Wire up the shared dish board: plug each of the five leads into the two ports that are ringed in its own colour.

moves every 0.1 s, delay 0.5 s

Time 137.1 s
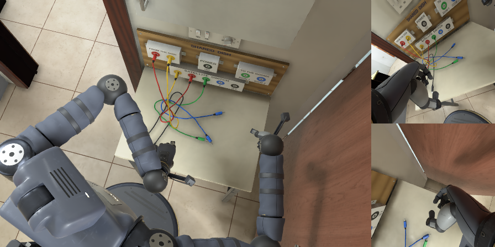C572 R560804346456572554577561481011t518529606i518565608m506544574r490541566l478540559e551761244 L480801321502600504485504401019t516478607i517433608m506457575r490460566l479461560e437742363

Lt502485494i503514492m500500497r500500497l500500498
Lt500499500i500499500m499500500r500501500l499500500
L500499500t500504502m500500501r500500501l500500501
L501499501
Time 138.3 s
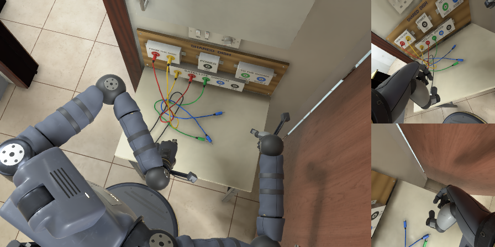C572 R560804346456572554577561481011t518529606i518565608m506544574r490541566l478540559e551761244 L484801326505600504487505401010t518471606i518436607m506456574r490460566l479461560e433746365

L531505543500493490500e496500503
L531506542499493490500e497508500
L531511541499494490500
L529518538500494490500
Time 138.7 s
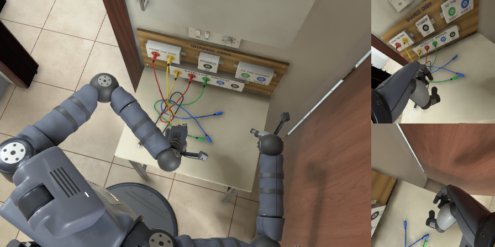C572 R560804346456572554577561481011t518529606i518565608m506544574r490541566l478540559e551761244 L497804343516599504498504400010t518471606i518436607m506456574r490460566l479461560e428748369

L524529530500493490500e502525488
L518539522500493490500e501538482
L511542512500494492500e499539480
L505538504500496494500
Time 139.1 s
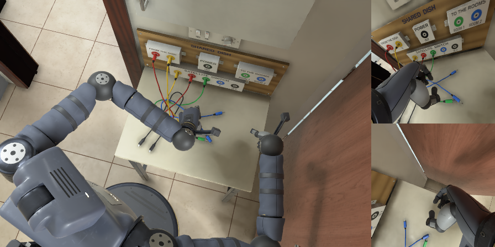C572 R560804346456572554577561481011t518529606i518565608m506544574r490541566l478540559e551761244 L510806361529596505508503400010t518471606i518436607m506456574r490460566l479461560e427751369

L502528500500498496500
L501518499
L501510499
L500505500
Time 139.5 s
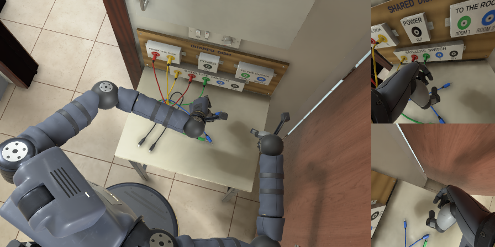C572 R560804346456572554577561481011t518529606i518565608m506544574r490541566l478540559e551761244 L520820374541591508518501402010t518471606i518436607m506456574r490460566l479461560e428764362

L500502500
hold
hold
L501500500
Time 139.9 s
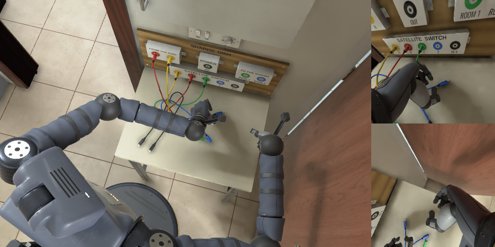C572 R560804346456572554577561481011t518529606i518565608m506544574r490541566l478540559e551761244 L521830374544589509521500402010t518471606i518436607m506456574r490460566l479461560e428769358

L504503502
L508506505
L511510507
L511513508
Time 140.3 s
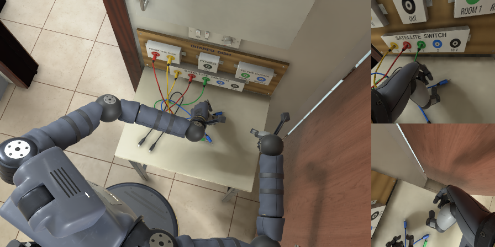C572 R560804346456572554577561481011t518529606i518565608m506544574r490541566l478540559e551761244 L521831374544589509521500402010t518471606i518436607m506456574r490460566l479461560e428770358

L509514506
L506514504
L503511502
L501508501
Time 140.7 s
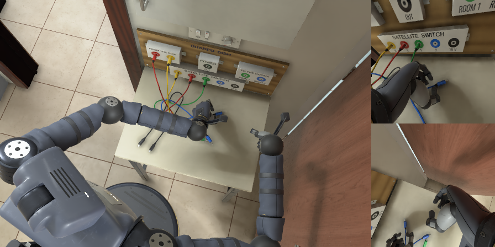C572 R560804346456572554577561481011t518529606i518565608m506544574r490541566l478540559e551761244 L524834376544589509521500402010t518471606i518436607m506456574r490460566l479461560e431770355

L500504501
hold
hold
Lt500496500i500503500
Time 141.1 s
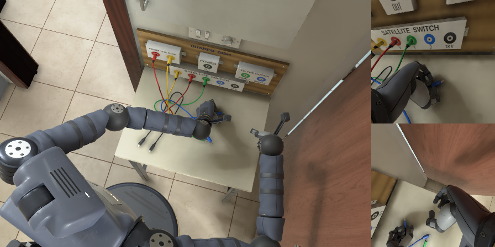C572 R560804346456572554577561481011t518529606i518565608m506544574r490541566l478540559e551761244 L527839378544589509521500402010t518471606i518436607m506456574r490460566l479461560e435771350

Lt500495500i500504500
Li501504501
Li501504500
Lt500498500i501505500
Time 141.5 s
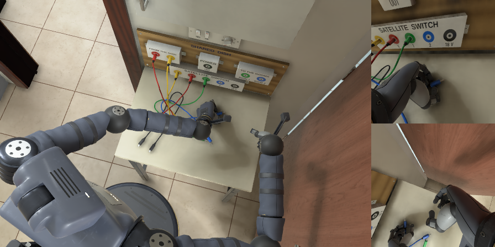C572 R560804346456572554577561481011t518529606i518565608m506544574r490541566l478540559e551761244 L528841378544589509521500402010t518471606i518436607m506456574r490460566l479461560e435772349

Li500505500
Lt500496497i500505497
Lt502482490i503517489m500500498r500500497l500500498
Lt504472480i506525479m500500497
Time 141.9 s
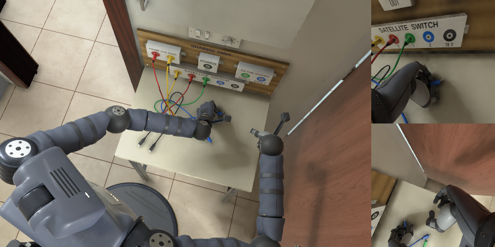C572 R560804346456572554577561481011t518529606i518565608m506544574r490541566l478540559e551761244 L528841378544589509521500402003t518466606i519440608m506456574r490460566l479461560e435772349

Lt505470477i507527477m500500497r500500497l501500497
Lm500500497r500500497
Lt504474480i506525480m500500497r500500497l501499498
Lt503478484i505523483m500500497r500500497l500500498
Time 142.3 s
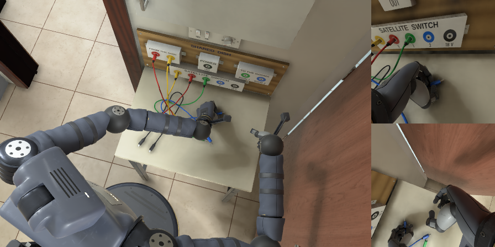C572 R560804346456572554577561481011t518529606i518565608m506544574r490541566l478540559e551761244 L527840378544589509521500402000t518465606i519443607m506456573r490460565l479461559e435772349

Lt502482488i504520487m500500497r500500497l500500498
L500501500i504519487m500500497l500500498
L500499500t503478484i505523483m500500497r500499497l500499498
R502501500 L498491500t504475481i506525480m500500497l500499498
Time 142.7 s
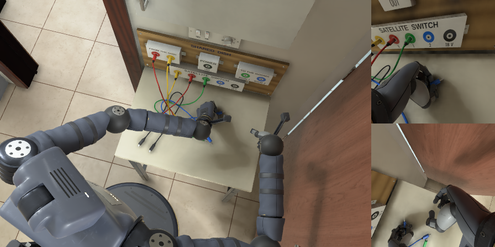C572 R560804346456572554577561481011t518529606i518565608m506544574r490541566l478540559e551761244 L528840378544589509521500402000t518463606i518443608m507456569r490460562l479460556e435772349

R504501500 L496483500499499499500m500500497r500499498l500499498
R504501499 L495482500496495495500t503479485i505522483m500500497r500499498l500499498e491494515
R504501499 L496486500492492492500t502483489i504519487m500499498r500499498l500499498
R505502499 L497490501490490491500t501487492i503515490
